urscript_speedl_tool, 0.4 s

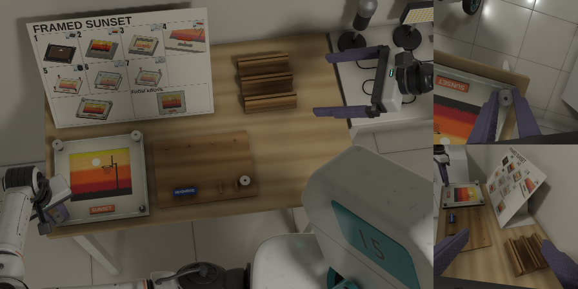R 239 1065 585, -81 54 22, 27 0 96, 128. L -383 1287 348, 0 100 0, -85 0 -53, 24. Base. Camera 2131, 0 92 38, 100 0 0

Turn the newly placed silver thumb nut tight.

speedl(in_tool([0.000, 0.000, 0.000, 0.00, 0.00, 0.00]), a=5) # right
rq_move(1) # right
speedl(in_tool([0.001, 0.000, 0.002, 0.00, 0.00, -0.42]), a=5) # left
rq_move(177) # left
set_base([0.000, 0.000, 0.000])
